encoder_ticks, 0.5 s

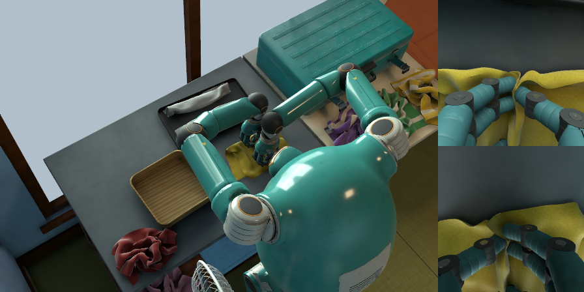R joints 73 40 -80 118 66 -82 4, 322 -59 798, 0 2 -100, -1 100 2, 0, tips 0 -13 144, 12 -1 144, -12 1 146. L joints 90 18 -88 82 -99 74 -6, 412 -63 798, 1 2 -100, 0 -100 -2, 0, tips 0 12 145, 12 -2 146, -12 -1 145. Torso joints 475. Base. Camera -393 620 2466, 43 -29 -85, -53 -85 2
2882,2508,1132,3396,2803,1119,2092,0,0,-13,144,12,-1,144,-12,1,146,3070,2251,1042,2982,924,2891,1983,0,0,12,145,12,-2,146,-12,-1,145,475,0,0,2048

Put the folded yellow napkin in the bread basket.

2892,2520,1144,3431,2799,1102,2129,0,0,9,132,12,-15,136,-12,-17,135,3089,2263,1052,3002,936,2909,1984,0,0,-13,131,12,16,135,-12,17,135,475,0,0,2048
